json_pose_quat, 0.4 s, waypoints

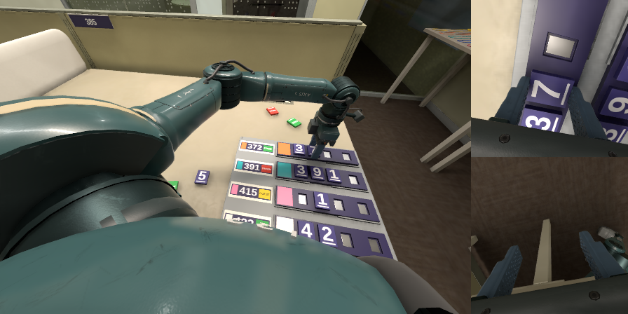R 551 -296 111, 1 -1 -100, -85 -53 0, 72. L 564 117 33, 1 -2 -100, -85 -53 0, 48. Base. Head 42 49. Camera 87 52 458, 48 44 -76, 67 -74 0
{"right": {"position": [0.551, -0.296, 0.111], "rotation": [0.001, 0.875, -0.485, 0.004], "gripper": 0.072}, "left": {"position": [0.564, 0.117, 0.033], "rotation": [0.007, 0.876, -0.483, 0.008], "gripper": 0.048}, "base": [0.000, 0.000, 0.000], "head": [0.736, 0.864]}

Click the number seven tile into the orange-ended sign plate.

{"right": {"position": [0.551, -0.295, 0.111], "rotation": [-0.005, 0.874, -0.485, 0.002]}, "left": {"position": [0.564, 0.117, 0.031], "rotation": [0.007, 0.876, -0.483, 0.009], "gripper": 0.059}, "head": [0.734, 0.863]}
